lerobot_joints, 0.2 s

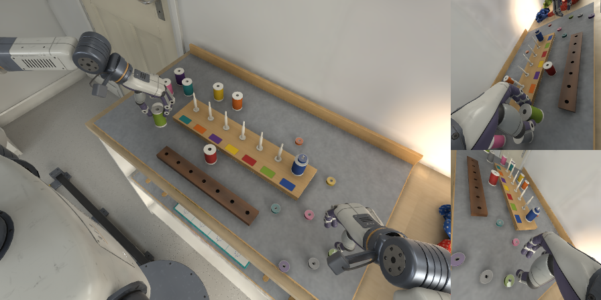R joints 21 83 -23 117 95 -56 -19, 456 -337 73, 0 1 -100, 71 71 0, 32, tips 15 23 124, 23 71 125, 7 70 125, -10 40 66, -22 39 60. L joints 95 77 -92 130 86 -55 12, 441 225 119, 0 0 -100, -73 69 0, 29, tips 15 -23 125, 24 -66 126, 6 -67 125, -10 -40 59, -21 -40 53. Torso joints 659. Camera 167 -262 672, 43 37 -82, 63 -78 -2
{"right_j1.pos": 21.1, "right_j2.pos": 83.2, "right_j3.pos": -22.8, "right_j4.pos": 116.8, "right_j5.pos": 95.4, "right_j6.pos": -56.0, "right_j7.pos": -19.0, "right_grip.pos": 34, "right_thumb_x.pos": 14.9, "right_thumb_y.pos": 23.1, "right_thumb_z.pos": 124.3, "right_index_x.pos": 23.4, "right_index_y.pos": 70.7, "right_index_z.pos": 125.4, "right_middle_x.pos": 6.5, "right_middle_y.pos": 70.3, "right_middle_z.pos": 125.2, "right_ring_x.pos": -9.7, "right_ring_y.pos": 40.3, "right_ring_z.pos": 65.9, "right_little_x.pos": -21.7, "right_little_y.pos": 39.0, "right_little_z.pos": 59.6, "left_j1.pos": 94.5, "left_j2.pos": 76.8, "left_j3.pos": -92.0, "left_j4.pos": 129.7, "left_j5.pos": 85.5, "left_j6.pos": -54.8, "left_j7.pos": 11.8, "left_grip.pos": 30, "left_thumb_x.pos": 14.9, "left_thumb_y.pos": -23.1, "left_thumb_z.pos": 124.7, "left_index_x.pos": 23.8, "left_index_y.pos": -66.4, "left_index_z.pos": 126.0, "left_middle_x.pos": 5.9, "left_middle_y.pos": -67.2, "left_middle_z.pos": 125.4, "left_ring_x.pos": -9.6, "left_ring_y.pos": -39.8, "left_ring_z.pos": 58.5, "left_little_x.pos": -21.4, "left_little_y.pos": -40.0, "left_little_z.pos": 53.2, "t1.pos": 658.6}

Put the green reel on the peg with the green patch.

{"right_j1.pos": 14.5, "right_j2.pos": 92.3, "right_j3.pos": -24.5, "right_j4.pos": 116.9, "right_j5.pos": 102.9, "right_j6.pos": -45.8, "right_j7.pos": -26.0, "right_grip.pos": 34, "right_thumb_x.pos": 15.2, "right_thumb_y.pos": 22.7, "right_thumb_z.pos": 124.4, "right_index_x.pos": 23.4, "right_index_y.pos": 70.5, "right_index_z.pos": 125.3, "right_middle_x.pos": 6.6, "right_middle_y.pos": 70.3, "right_middle_z.pos": 125.2, "right_ring_x.pos": -9.8, "right_ring_y.pos": 40.2, "right_ring_z.pos": 65.9, "right_little_x.pos": -21.5, "right_little_y.pos": 39.0, "right_little_z.pos": 59.7, "left_j1.pos": 98.4, "left_j2.pos": 65.5, "left_j3.pos": -93.7, "left_j4.pos": 127.4, "left_j5.pos": 81.7, "left_j6.pos": -56.4, "left_j7.pos": 23.2, "left_grip.pos": 14, "left_thumb_x.pos": 15.9, "left_thumb_y.pos": -33.0, "left_thumb_z.pos": 122.9, "left_index_x.pos": 23.0, "left_index_y.pos": -61.3, "left_index_z.pos": 124.8, "left_middle_x.pos": 6.0, "left_middle_y.pos": -63.5, "left_middle_z.pos": 124.5, "left_ring_x.pos": -9.7, "left_ring_y.pos": -40.6, "left_ring_z.pos": 57.9, "left_little_x.pos": -21.3, "left_little_y.pos": -40.7, "left_little_z.pos": 52.4, "t1.pos": 655.6}
